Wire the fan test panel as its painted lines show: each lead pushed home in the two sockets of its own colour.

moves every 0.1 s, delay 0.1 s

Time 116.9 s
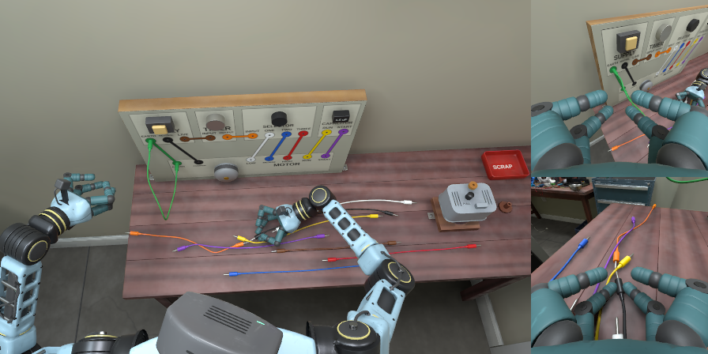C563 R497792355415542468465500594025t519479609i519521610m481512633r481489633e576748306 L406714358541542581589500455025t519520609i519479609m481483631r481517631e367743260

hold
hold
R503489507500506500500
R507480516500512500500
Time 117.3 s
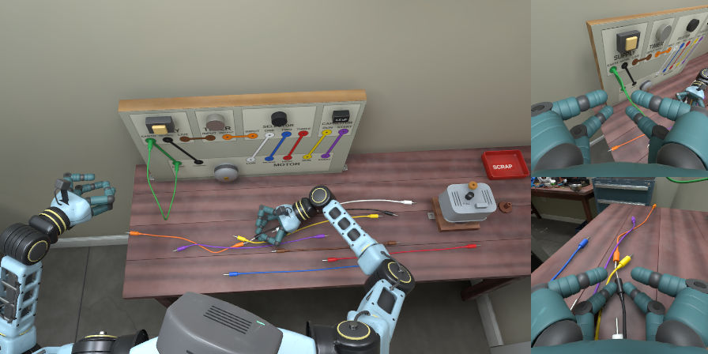C563 R497792355415542468465500594025t519479609i519521610m481512633r481489633e576748306 L406714358541542581589500455025t519520609i519479609m481483631r481517631e367743260

R511477525500518500500
R514481529500522500500
R515486529500525500500
R515489528500526500500
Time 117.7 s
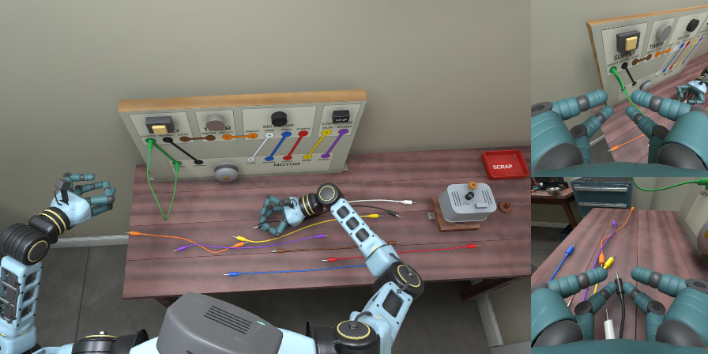C563 R500786363411543485484500599025t519479609i519521610m481512633r481489633e581746304 L406714358541542581589500455025t519520609i519479609m481483631r481517631e367743260

R513489526500526500500
R512489524501526500500
R509489521501526500500
R506488519500526500500
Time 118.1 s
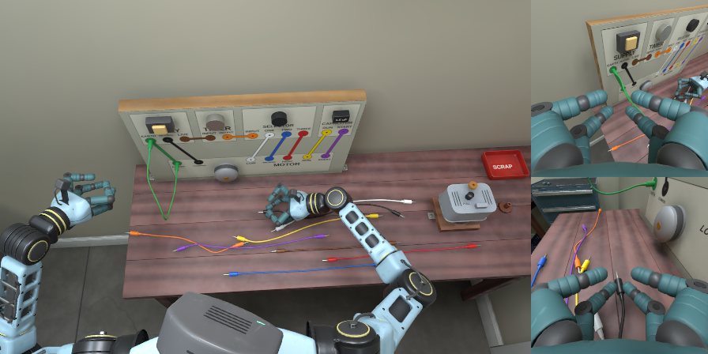C563 R504783372411544511512500599025t519479609i519521610m481512632r481489633e586745299 L406714358541542581589500455025t519520609i519479609m481483631r481517631e367743260

R502487517500527500500e516487492
R498487515500527500500
R495487513500526500500
R491486510500526500500
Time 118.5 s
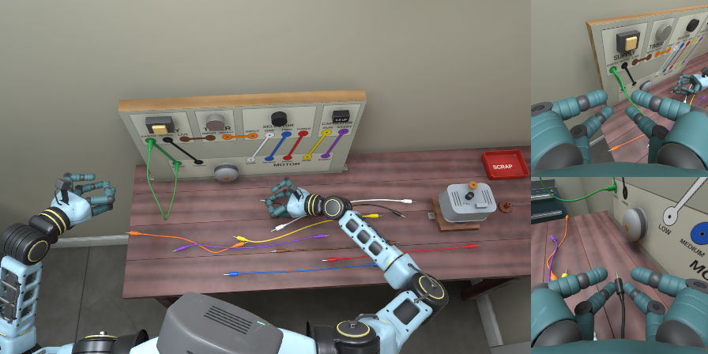C563 R504779379420545539544500590025t519479609i519521610m481512632r481489633e592740296 L406714358541542581589500455025t519520609i519479609m481483631r481517631e367743260

R486485507501524501500e502494504
R482484505501523501500e491514498
R478483505501523501500
R477484507501525501500
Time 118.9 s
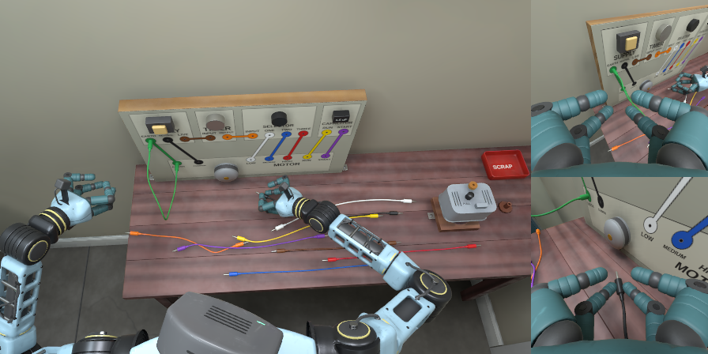C563 R499775381432545558564500576025t519479609i519521610m481512632r481489633e591741297 L406714358541542581589500455025t519520609i519479609m481483631r481517631e367743260

R475484508501528501500
R473485508501529501500
R469486507500530500500e434547497
R466487506500529500500
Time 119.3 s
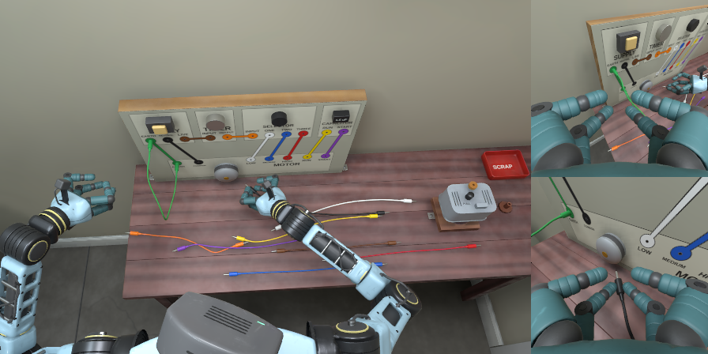C563 R491771384448544573581500559025t519479609i519521610m481512632r481489633e580754295 L406714358541542581589500455025t519520609i519479609m481483631r481517631e367743260

R461488504499529500500
R457489503499528500500
R452489503499528500500e413510509
R449490503499527500500e412499512
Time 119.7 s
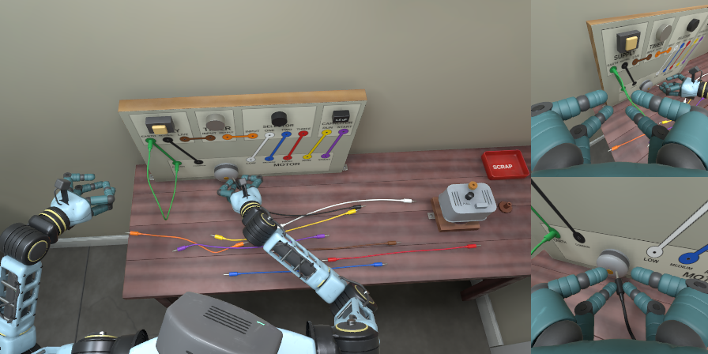C563 R479768386472545585595500532025t519479609i519521610m481512632r481489633e557765296 L406714358541542581589500455025t519520609i519479609m481483631r481517631e367743260

R445491504499527499500e411487514
R447492504499525499500e420477517
R461494502500517499500e444478514
hold
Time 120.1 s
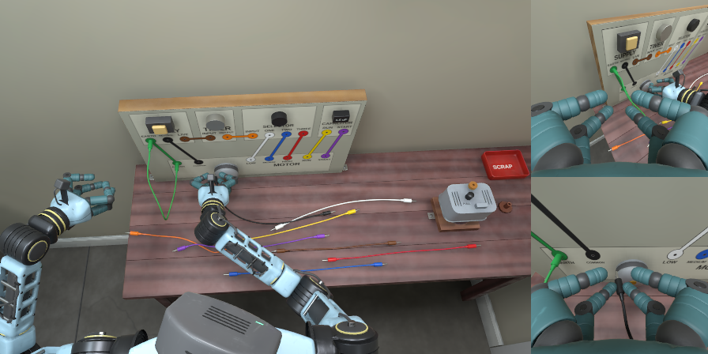C563 R463765389497546589600500503025t519479609i519521610m481512632r481489633e530763300 L406714358541542581589500455025t519520609i519479609m481483631r481517631e367743260

R493498498500504500500
hold
R501499499
hold
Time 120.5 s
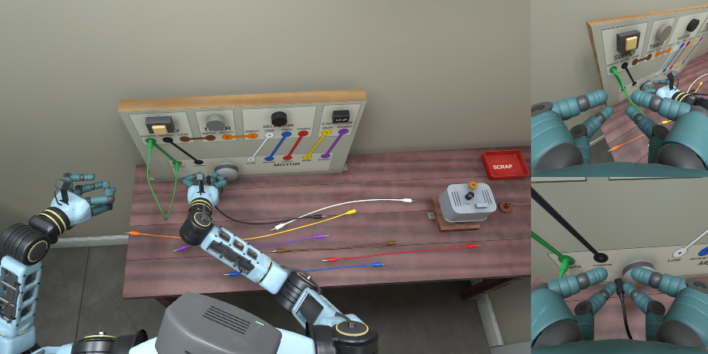C563 R459764389502546589600500498025t519479609i519521610m481512632r481489633e522759302 L406714358541542581589500455025t519520609i519479609m481483631r481517631e367743260

hold
hold
R501499499e504496508
Re511491517
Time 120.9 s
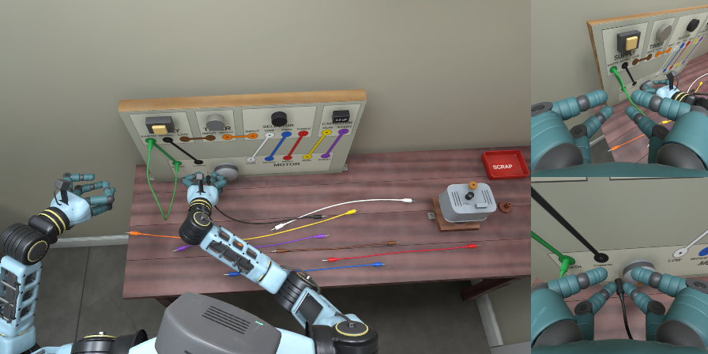C563 R459764389502546589600500498025t519479609i519521610m481512632r481489633e522759302 L406714358541542581589500455025t519520609i519479609m481483631r481517631e367743260

Re515485525
R498500500500501500500e511481526
R489499501499505500500e491479519
R481498502499508499500
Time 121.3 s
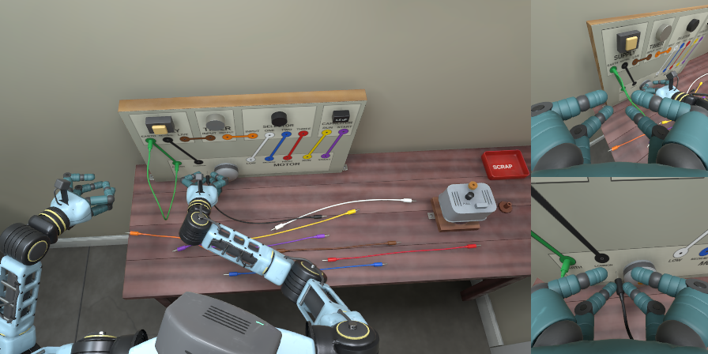C563 R459764389502546589600500497025t519479609i519521610m481512632r481489633e526755308 L406714358541542581589500455025t519520609i519479609m481483631r481517631e367743260

R478498504499509500500
R480498507500507500500e469477506
R487498508500504500500e480480507
R494498507500502500500e489484507
